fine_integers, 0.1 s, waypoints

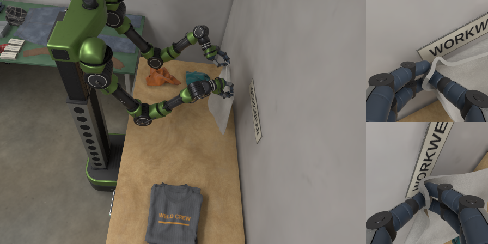R 745 -116 1336, 75 22 -62, -51 -41 -76, 0, tips 0 -6 146, 12 4 147, -12 5 147. L 742 115 1335, 88 -18 -44, -38 -83 -41, 0, tips 0 7 145, 12 -4 147, -12 -2 147. Base. Camera 376 -1089 2432, 8 57 -82, 99 1 10
74514,-11632,133648,-20625,11733,-7996,0,0,-565,14601,1151,414,14727,-1152,535,14678,74170,11453,133544,-24050,8541,-15733,0,0,732,14467,1151,-444,14679,-1152,-245,14685,0,0,0

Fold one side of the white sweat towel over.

74595,-11665,133720,-20629,11674,-8015,0,0,2411,12675,1152,-2003,13327,-1152,-1741,13385,74333,11418,133706,-24074,8580,-15726,0,0,-2043,12724,1152,1888,13353,-1152,2035,13347,-7,59,0
